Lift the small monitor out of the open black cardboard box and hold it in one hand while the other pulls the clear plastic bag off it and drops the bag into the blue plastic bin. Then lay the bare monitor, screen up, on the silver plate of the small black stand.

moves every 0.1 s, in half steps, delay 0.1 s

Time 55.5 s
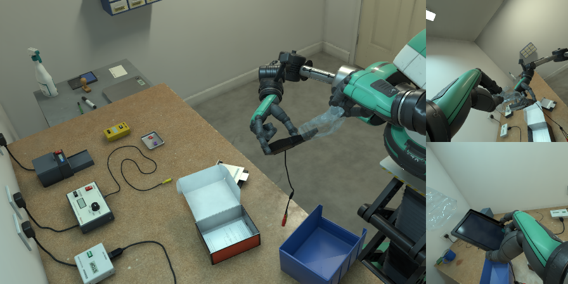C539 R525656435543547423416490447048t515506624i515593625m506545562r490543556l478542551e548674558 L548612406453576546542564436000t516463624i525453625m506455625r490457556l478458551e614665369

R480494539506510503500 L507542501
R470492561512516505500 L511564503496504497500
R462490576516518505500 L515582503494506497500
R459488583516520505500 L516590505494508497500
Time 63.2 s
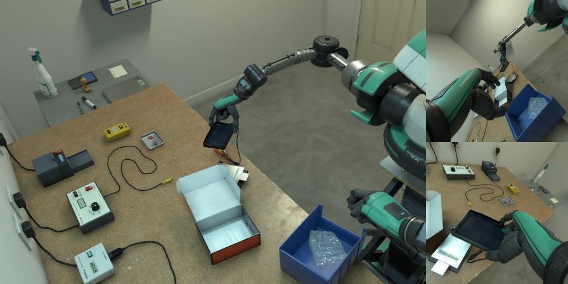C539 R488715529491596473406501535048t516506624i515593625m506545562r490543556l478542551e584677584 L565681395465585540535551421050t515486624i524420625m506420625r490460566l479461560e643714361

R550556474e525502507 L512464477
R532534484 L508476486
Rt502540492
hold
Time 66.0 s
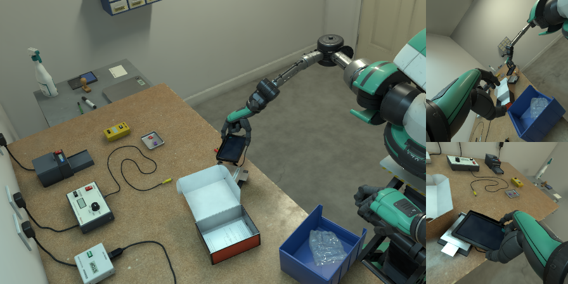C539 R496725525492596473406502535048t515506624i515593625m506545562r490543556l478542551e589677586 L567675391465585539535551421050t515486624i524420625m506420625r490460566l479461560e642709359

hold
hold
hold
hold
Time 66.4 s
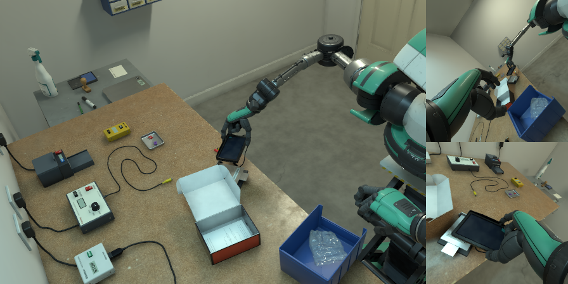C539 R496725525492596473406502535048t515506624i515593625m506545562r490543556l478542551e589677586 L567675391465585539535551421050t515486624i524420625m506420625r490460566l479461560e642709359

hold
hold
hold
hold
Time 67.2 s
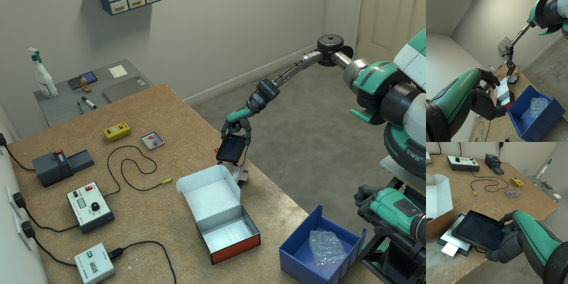C539 R496725525492596473406502535048t515506624i515593625m506545562r490543556l478542551e589677586 L567675391465585539535551421050t515486624i524420625m506420625r490460566l479461560e642709359

hold
hold
hold
hold
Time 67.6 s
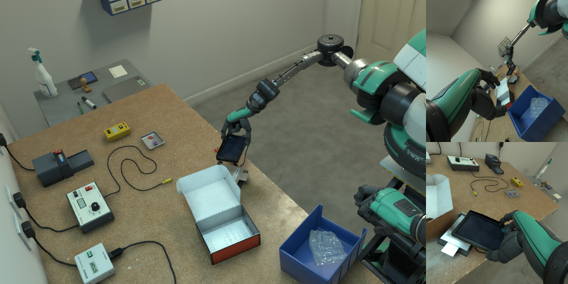C539 R496725525492596473406502535048t515506624i515593625m506545562r490543556l478542551e589677586 L567675391465585539535551421050t515486624i524420625m506420625r490460566l479461560e642709359

hold
hold
hold
hold
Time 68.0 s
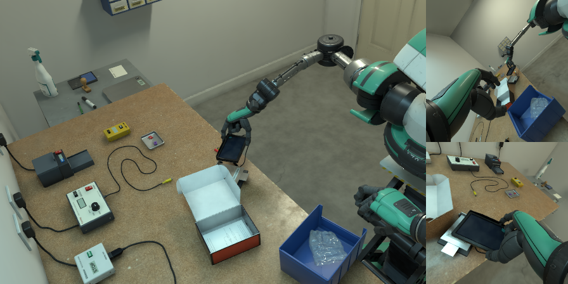C539 R496725525492596473406502535048t515506624i515593625m506545562r490543556l478542551e589677586 L567675391465585539535551421050t515486624i524420625m506420625r490460566l479461560e642709359

hold
hold
hold
hold
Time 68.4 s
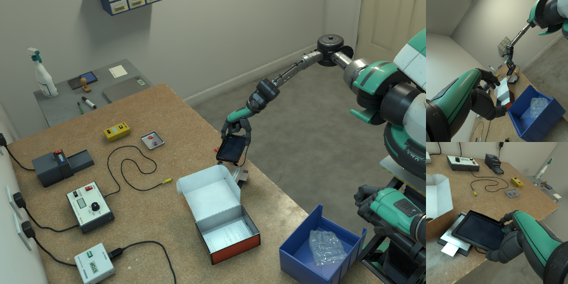C539 R496725525492596473406502535048t515506624i515593625m506545562r490543556l478542551e589677586 L567675391465585539535551421050t515486624i524420625m506420625r490460566l479461560e642709359

hold
hold
hold
hold
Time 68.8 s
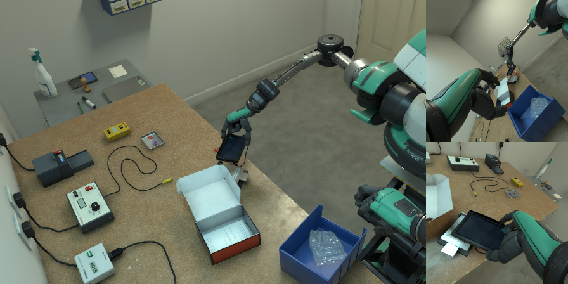C539 R496725525492596473406502535048t515506624i515593625m506545562r490543556l478542551e589677586 L567675391465585539535551421050t515486624i524420625m506420625r490460566l479461560e642709359

hold
hold
hold
hold
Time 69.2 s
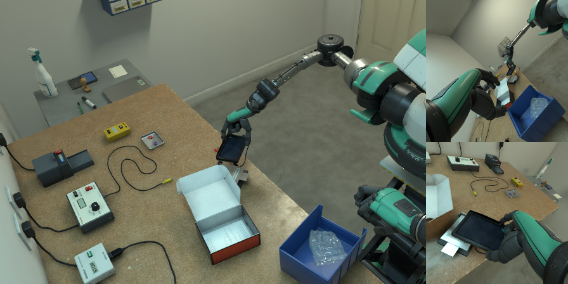C539 R496725525492596473406502535048t515506624i515593625m506545562r490543556l478542551e589677586 L567675391465585539535551421050t515486624i524420625m506420625r490460566l479461560e642709359

hold
hold
hold
hold
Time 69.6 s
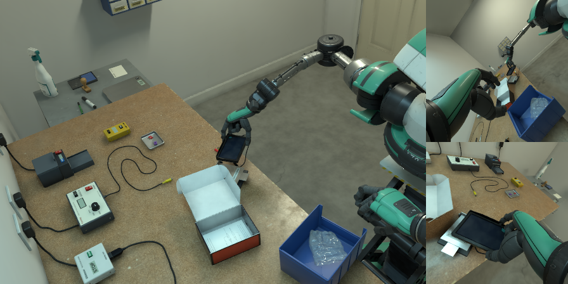C539 R496725525492596473406502535048t515506624i515593625m506545562r490543556l478542551e589677586 L567675391465585539535551421050t515486624i524420625m506420625r490460566l479461560e642709359

Rt504540492
R501502497
R499510489498500501500
R495520480496500500500
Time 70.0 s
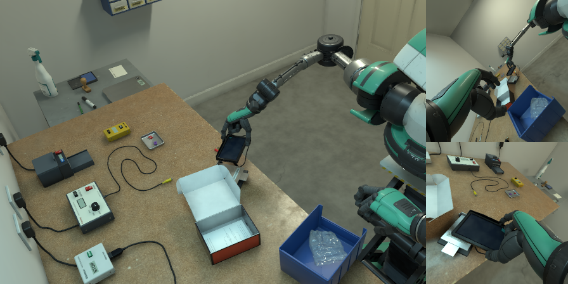C539 R496726525492596473406501535048t516506624i515593625m506545562r490543556l478542551e589677586 L567675391465585539535551421050t515486624i524420625m506420625r490460566l479461560e642709359

R492530470494498501500
R490538462493498504500
R491538459491500505500
R490532462493500504500
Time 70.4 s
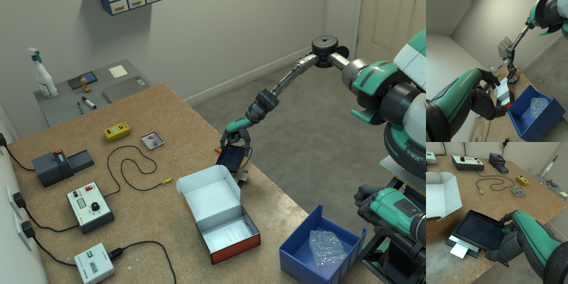C539 R494733517490594469406502534048t516506624i515593625m506545562r490543556l478542551e584677585 L567675391465585539535551421050t515486624i524420625m506420625r490460566l479461560e642709359

R491522468497500502500
R493514476
R495510487
R497508495
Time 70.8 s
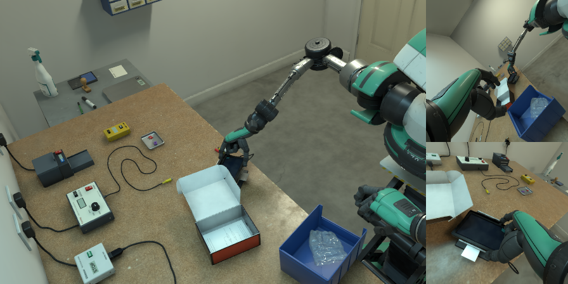C539 R492738511489594467406501534048t516506624i515593625m506545562r490543556l478542551e578678582 L567675391465585539535551421050t515486624i524420625m506420625r490460566l479461560e642709359

R500508500
R502508499
hold
hold
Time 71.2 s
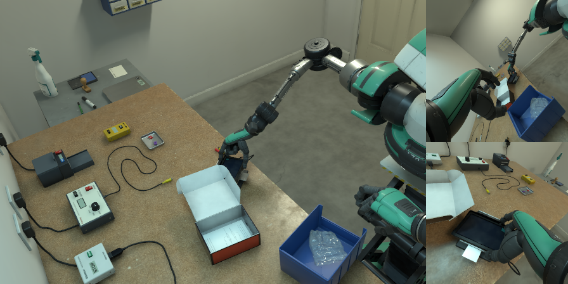C539 R492739511488594467406500534048t516506624i515593625m506545562r490543556l478542551e577678582 L567674391465585539535551421050t515486624i524420625m506420625r490460566l479461560e642709359

hold
hold
R500506500
hold
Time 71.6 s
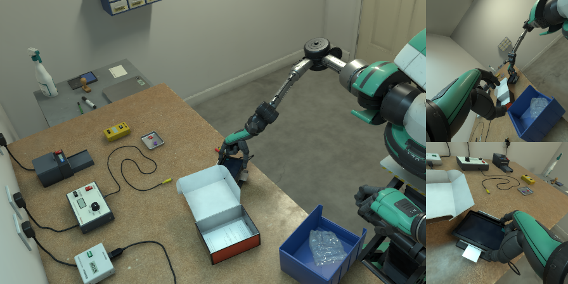C539 R492739511488594467406500534048t516506624i515593625m506545562r490543556l478542551e577678582 L567675391465585539535551421050t515486624i524420625m506420625r490460566l479461560e642709359

hold
hold
hold
hold
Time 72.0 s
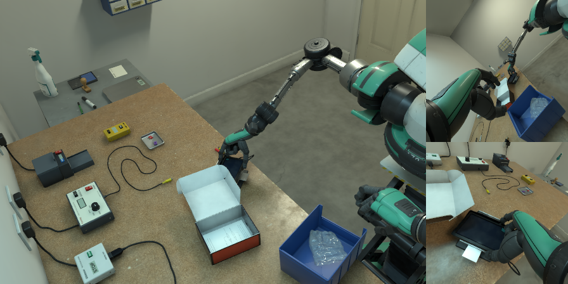C539 R492739511488594467406500534048t516506624i515593625m506545562r490543556l478542551e577678582 L567674391465585539535551421050t515486624i524420625m506420625r490460566l479461560e642709359

Rt501534495i502467498
Rt500515500i500486501
R500504500t500499500i500501500
R500502500i500501500
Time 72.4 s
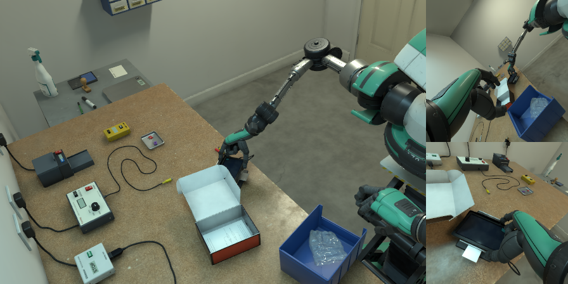C539 R492739511488594467406500534049t516505624i515593625m506545562r490543556l478542551e577678582 L567674391465585539535551421050t515486624i524420625m506420625r490460566l479461560e642709359

Rt500499500i500502500
R500498500t500499500i500502500
Rt500496500i500504500m500500501
Rt500489499i500508499m500499505r500498504l500499501
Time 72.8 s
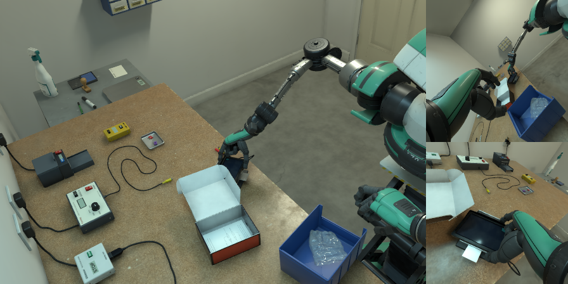C539 R492739511489594467406501534053t516502624i515596625m506545562r490543556l478542551e577678582 L567675391465585539535551421050t515486624i524420625m506420625r490460566l479461560e642709359

Rt500492500i501506500m500499506r500499504l501498505
Rt499496500i500507499m500500506r500498507l501498504
Ri500505498m500500506l501499506
Ri500506498m500499505r500499505l500499504
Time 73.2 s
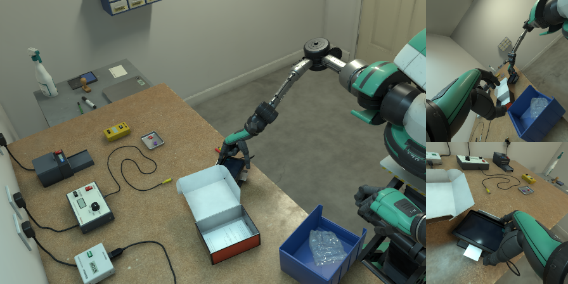C539 R492739511489594466406501534064t515494624i515601625m506545569r490541562l479540555e577678582 L567674391465585539535551421050t515486624i524420625m506420625r490460566l479461560e642709359

R499498503t500501500m500499504r500500502l500499504
R499494503r500500502l500500502
R498490501i500506497
R498482501
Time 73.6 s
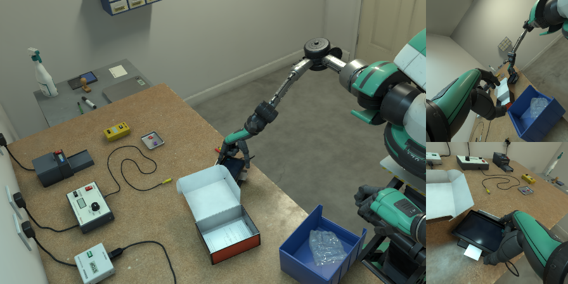C539 R492738511489594466406501534063t515495624i515602625m506544574r490540565l478539559e577678582 L567675391465585539535551421050t515486624i524420625m506420625r490460566l479461560e642709359

R500474500i500506498
R501462502
R501448502i500501500
R500440509i500495502e512504505
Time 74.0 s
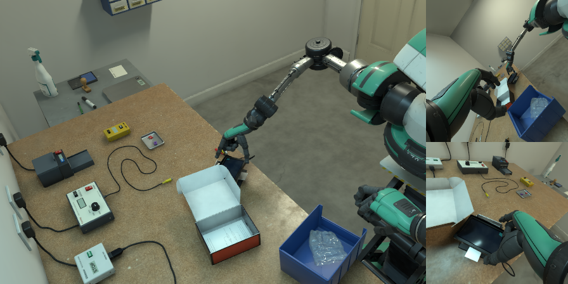C539 R492731511489594466406501534065t515495624i515607623m506544574r490540566l478539560e578677582 L567675391465585539535551421050t515486624i524420625m506420625r490460566l479461560e642709359

R502436520i500493502e517506506
R501438534i500494501e523506508
R500442546
R500446553
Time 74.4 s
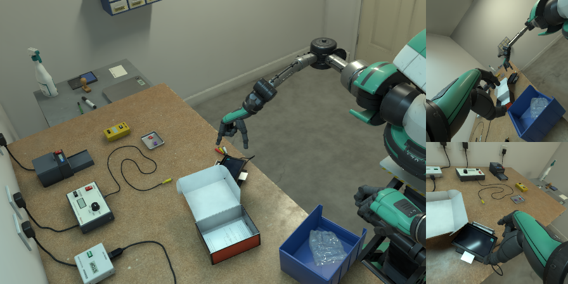C539 R492718516489594466406501534059t515495624i515596627m506544574r490540566l478539560e582678584 L567674391465585539535551421050t515486624i524420625m506420625r490460566l479461560e641710359

R500446553
R500462537
R500484516
hold
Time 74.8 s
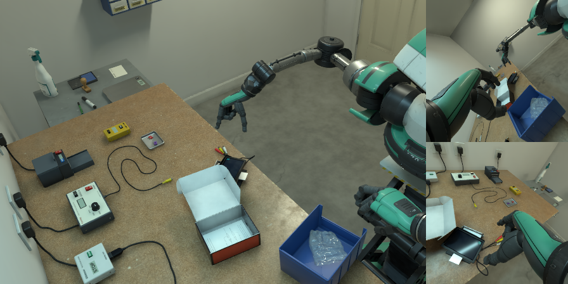C539 R492709526489594466406501534059t515495624i515594627m506544574r490540566l478539560e587678586 L567674391465585539535551421050t515486624i524420625m506420625r490460566l479461560e642710359

hold
hold
hold
hold
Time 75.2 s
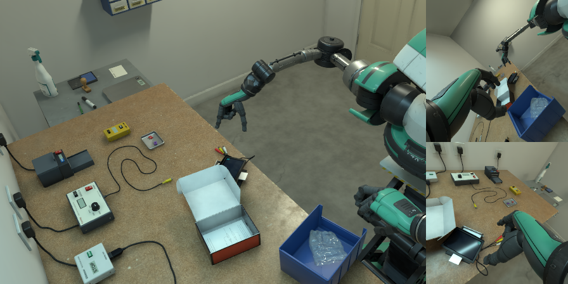C539 R492709525489594466406501534059t515495624i515594627m506544574r490540566l478539560e588678586 L567675391465585539535551421050t515486624i524420625m506420625r490460566l479461560e641710359

hold
hold
hold
hold
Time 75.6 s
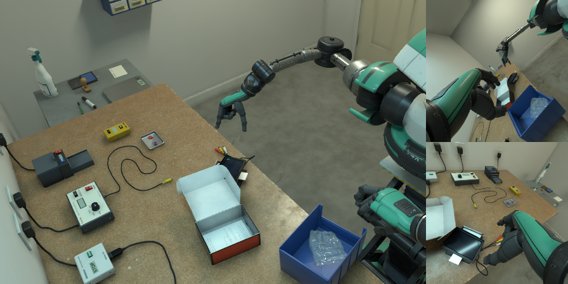C539 R492709525489594466406501534059t515495624i515594627m506544574r490540566l478539560e587678586 L567675391465585539535551421050t515486624i524420625m506420625r490460566l479461560e641710359

done
